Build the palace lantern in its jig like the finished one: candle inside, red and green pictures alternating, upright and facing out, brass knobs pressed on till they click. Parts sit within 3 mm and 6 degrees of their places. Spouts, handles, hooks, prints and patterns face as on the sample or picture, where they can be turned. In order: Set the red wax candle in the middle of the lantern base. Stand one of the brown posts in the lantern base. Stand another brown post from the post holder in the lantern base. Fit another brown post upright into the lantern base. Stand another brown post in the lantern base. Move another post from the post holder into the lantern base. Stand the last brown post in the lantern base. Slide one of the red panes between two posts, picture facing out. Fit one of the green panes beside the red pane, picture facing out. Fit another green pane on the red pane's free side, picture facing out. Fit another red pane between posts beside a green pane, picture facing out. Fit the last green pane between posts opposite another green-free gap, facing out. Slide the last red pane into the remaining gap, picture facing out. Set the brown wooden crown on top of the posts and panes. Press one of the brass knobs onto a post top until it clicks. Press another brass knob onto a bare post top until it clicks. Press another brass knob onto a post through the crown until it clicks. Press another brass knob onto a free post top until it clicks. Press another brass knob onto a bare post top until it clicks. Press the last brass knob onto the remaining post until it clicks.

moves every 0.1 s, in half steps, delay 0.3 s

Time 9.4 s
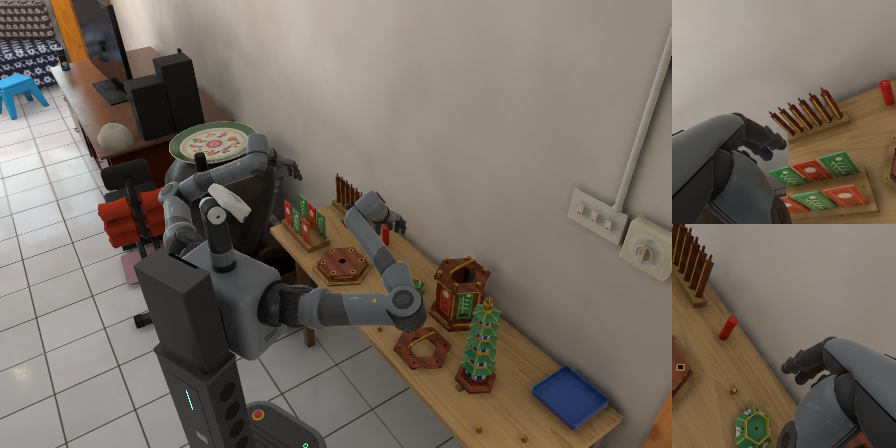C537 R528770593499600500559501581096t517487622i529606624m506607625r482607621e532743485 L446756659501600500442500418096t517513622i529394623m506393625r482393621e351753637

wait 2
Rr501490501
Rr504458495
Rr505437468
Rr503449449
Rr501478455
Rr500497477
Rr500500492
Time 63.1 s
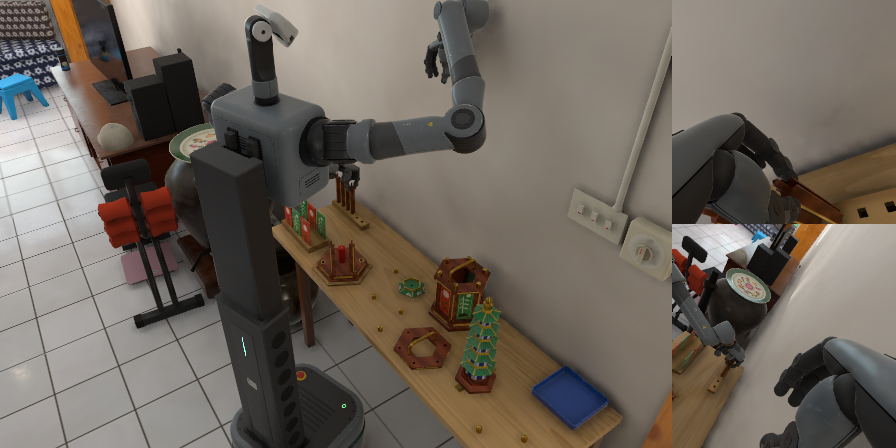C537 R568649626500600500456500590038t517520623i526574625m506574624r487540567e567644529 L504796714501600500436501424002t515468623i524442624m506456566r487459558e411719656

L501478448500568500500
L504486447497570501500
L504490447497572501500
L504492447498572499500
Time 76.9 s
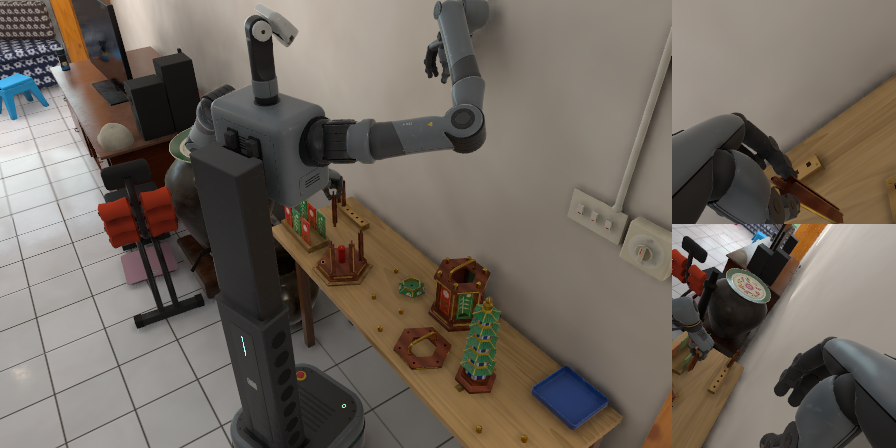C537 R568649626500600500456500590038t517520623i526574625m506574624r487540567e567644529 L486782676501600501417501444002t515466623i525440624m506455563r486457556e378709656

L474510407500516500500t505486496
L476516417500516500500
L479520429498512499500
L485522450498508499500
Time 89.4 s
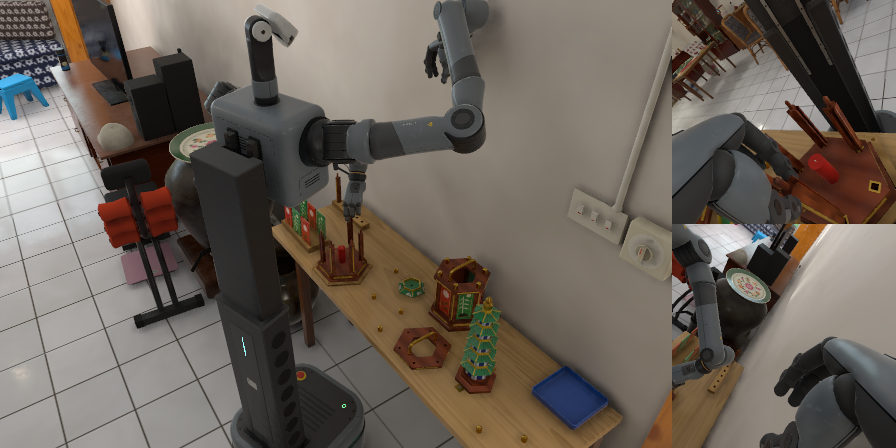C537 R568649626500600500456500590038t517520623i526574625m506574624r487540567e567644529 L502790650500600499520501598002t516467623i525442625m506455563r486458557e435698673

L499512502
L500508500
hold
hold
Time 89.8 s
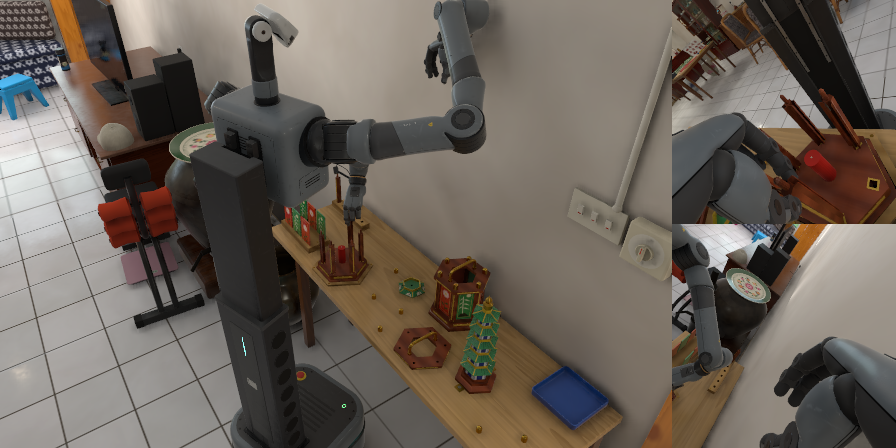C537 R568649626500600500456500590038t517520623i526574625m506574624r487540567e567644529 L502793650500600498520502598002t516467623i525442625m506455563r486458557e436700671

hold
L499506502t506477491i498523489m500500501
L499510502t507470487i498529485
L499516502497500501500i498529484
L497522501i498530484
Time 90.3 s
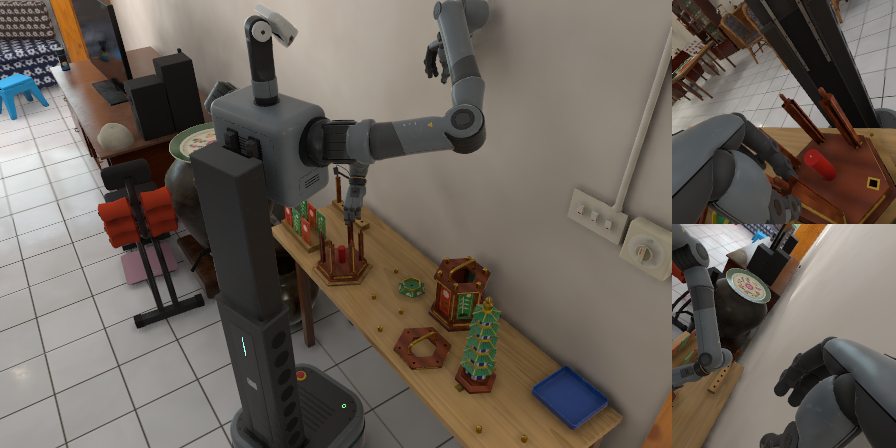C537 R568649626500600500456500590038t517520623i526574625m506574624r487540567e567644529 L502794650500600498520501598002t516467623i525442625m506455563r486458557e436700671

L497524501m500500499
L499524502
L499522502
L497518501
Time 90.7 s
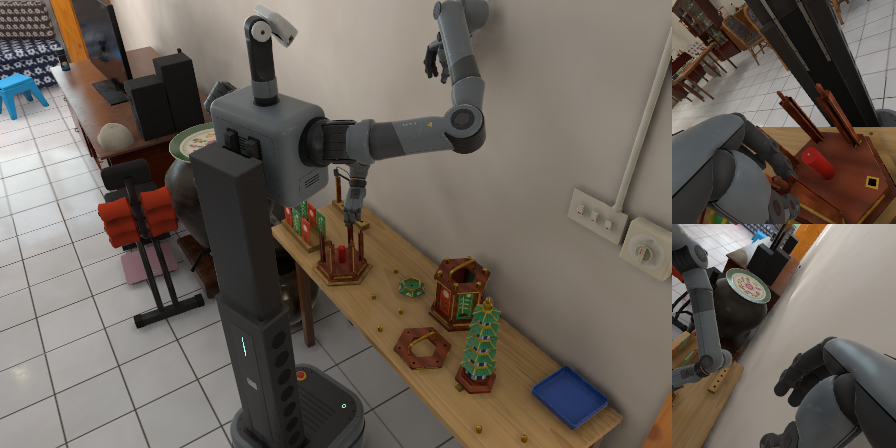C537 R568649626500600500456500590038t517520623i526574625m506574624r487540567e567644529 L502796650500600497520503598001t515466623i524442624m506455564r486458557e437701669

hold
Lt505471487
hold
hold
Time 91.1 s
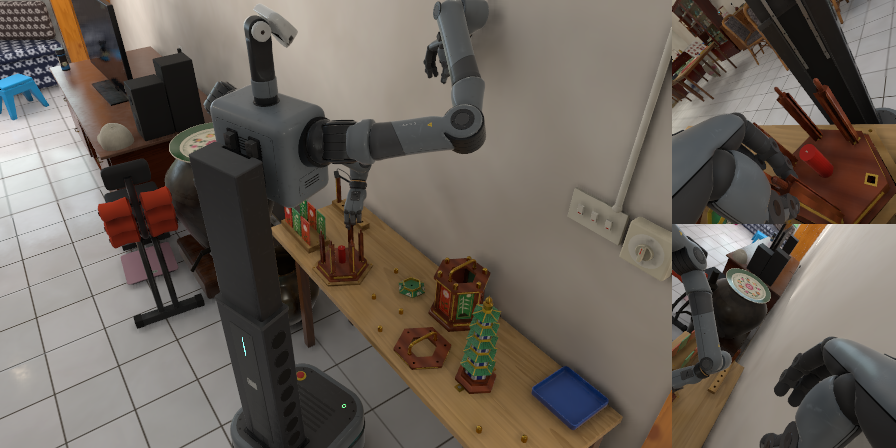C537 R568649626500600500456500590038t517520623i526574625m506574624r487540567e567644529 L503798650500600497520503598001t515466622i524442624m506455563r486458557e439702668

L497508501t504485495i499516493
L497500501t501500500i500501500
L497500501t501501500i500499500
L497498501t501501500i500498500
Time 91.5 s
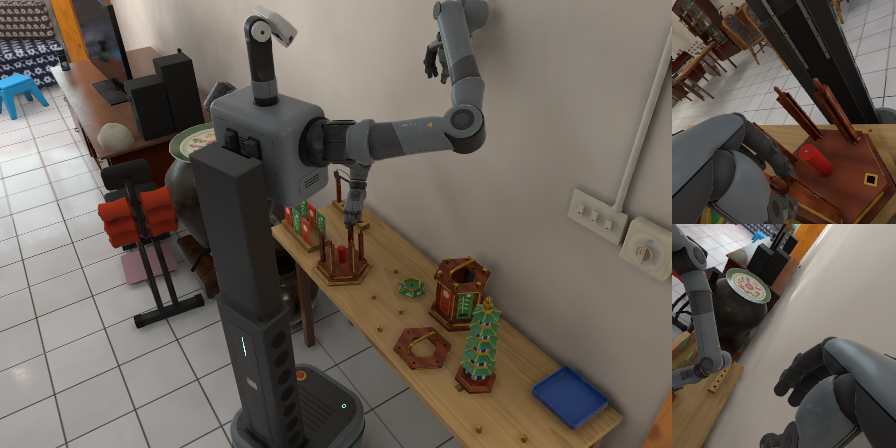C537 R568649626500600500456500590038t517520623i526574625m506574624r487540567e567644529 L503798650500600497520503598000t514465622i524442624m506455563r486458557e439702668

L497482501t501501500i500498500
L499460502500498500500t500502500i500498500e488476523
L499438513500488500500t501505500i500495500m500501504r500501504
L495428531499474502500t502505501m500500506r500502506
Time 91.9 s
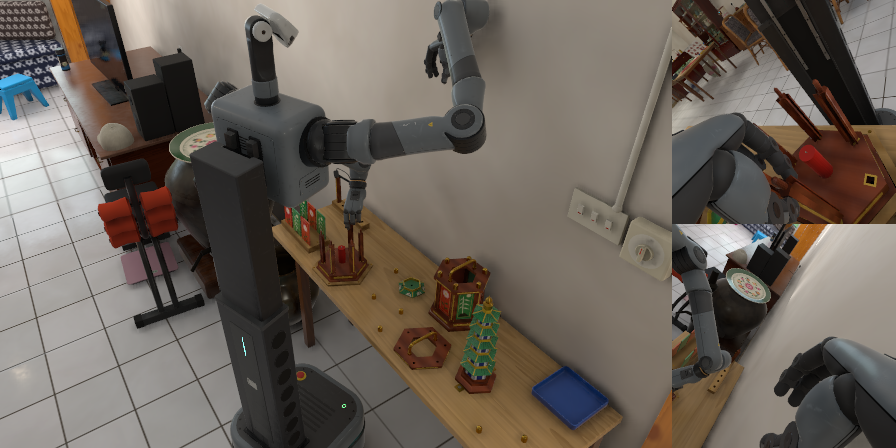C537 R568649626500600500456500590038t517520623i526574625m506574624r487540567e567644529 L502797650500600497520503598005t514468623i525439625m506455563r486458557e438702668

L491446555499454502500m500500506r500502507
L489470574501436503500m500500506r500501505
L486486584501428503500i500499500m500500505r500500504e431482522
L487490586502426501500m500500504e435480517
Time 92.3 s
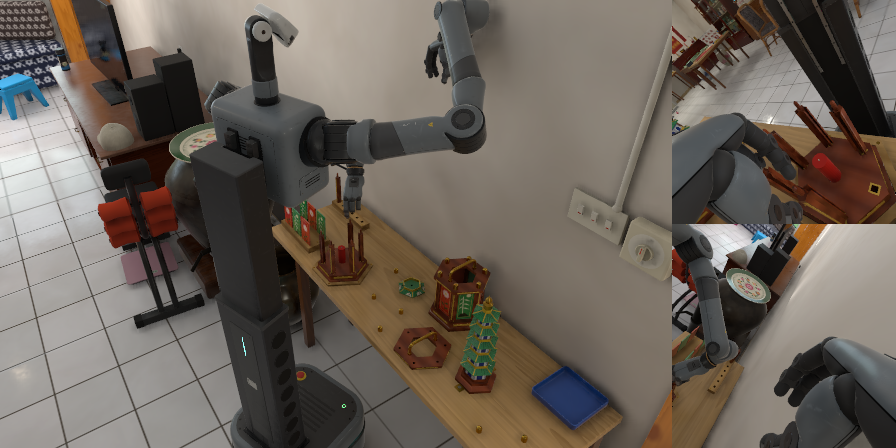C537 R568649626500600500456500590038t517520623i526574625m506574624r487540567e567644529 L502784655500600498506502600011t516473623i525435625m506456568r487459561e431696675

L487494582502426501500m500500503e438484511
L487496582502426501500r500500501e442486507
L487500582502428501500e449484506
L488500585503428499500
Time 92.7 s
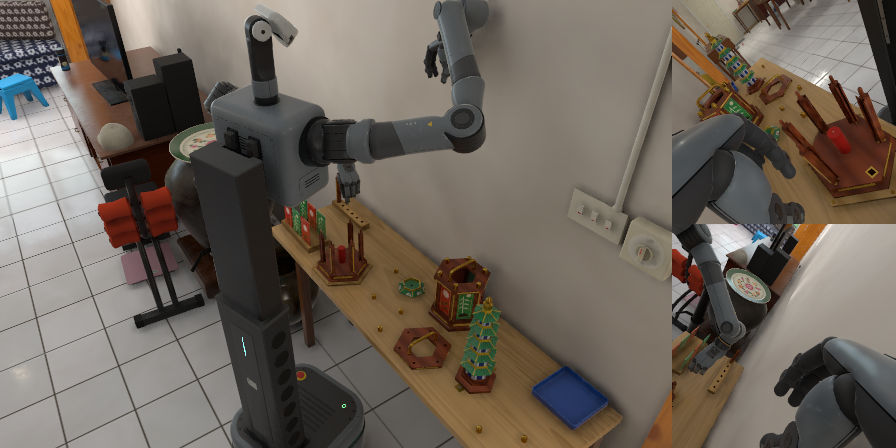C537 R568649626500600500456500590038t517520623i526574625m506574624r487540567e567644529 L499781670499600498460501592013t516474624i525434625m506456573r487460566e417692680

L486500584502426501500
L486500584502426501500
L487502582502428501500
L489504583503426499500
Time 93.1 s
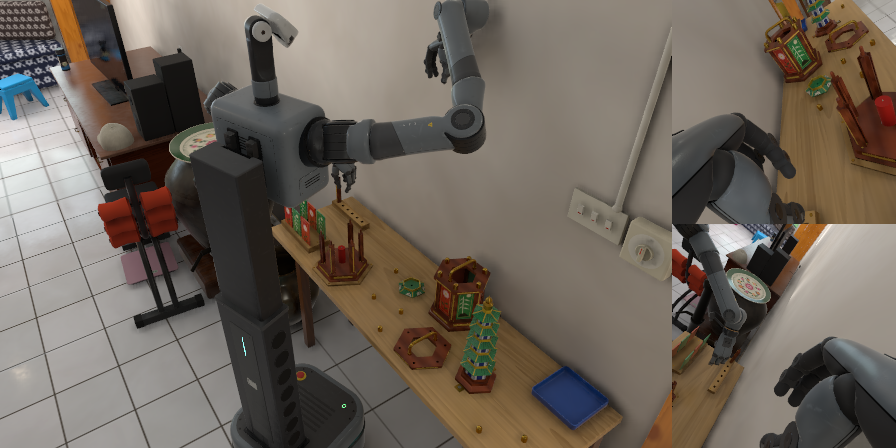C537 R568649626500600500456500590038t517520623i526574625m506574624r487540567e567644529 L496780691499600499414500551013t516474624i525433625m506456575r487460567e406689681

L490506581503428499500
L490506581503428499500
L489510583502428501500
L489514583502428501500
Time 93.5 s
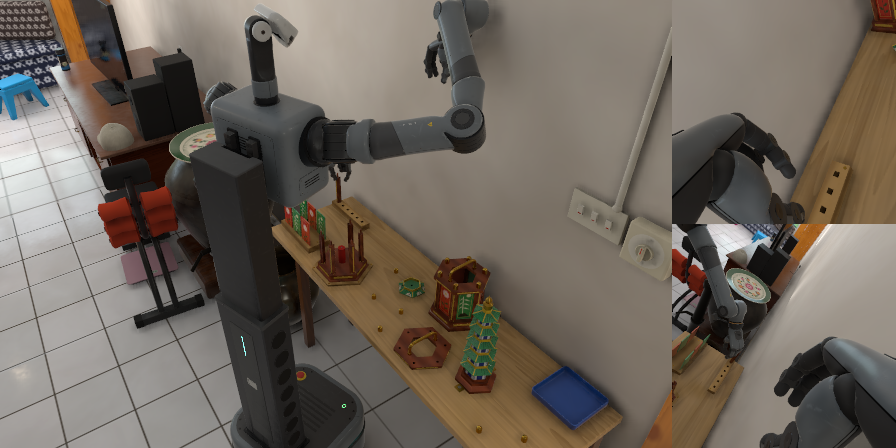C537 R568649626500600500456500590038t517520623i526574625m506574624r487540567e567644529 L494781709500600499400500498013t516474624i525433625m506456575r487460567e400686682

L491520579504430500500
L490528570504436500500
L492538551502452501500
L494546532502470501500
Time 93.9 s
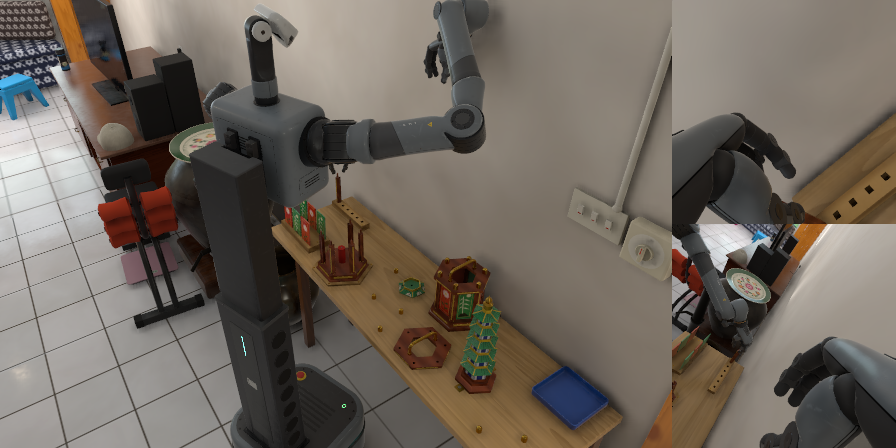C537 R568649626500600500456500590038t517520623i526574625m506574624r487540567e567644529 L491783727500600499415499448013t516474624i525433625m506456575r487460567e399694677

L498548514
L499550502
L500540500
L501526498
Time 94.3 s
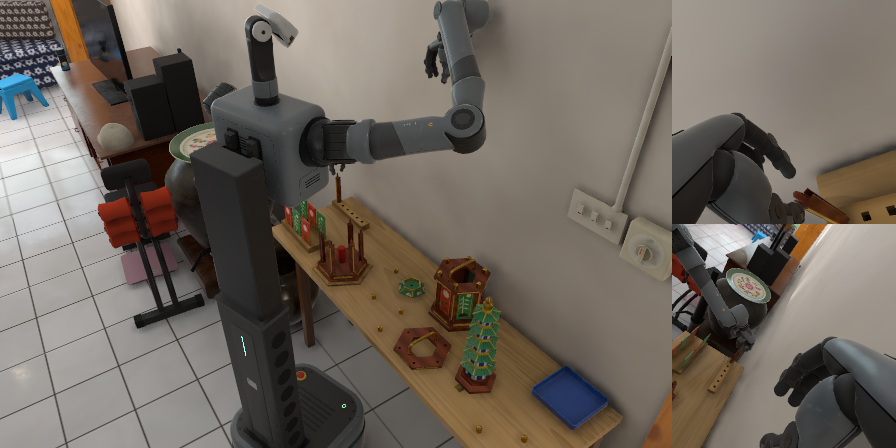C537 R568649626500600500456500590038t517520623i526574625m506574624r487540567e567644529 L490791737501600499435500424013t516474624i525433625m506456575r487460567e406705672

L501512498
hold
L500500500
hold
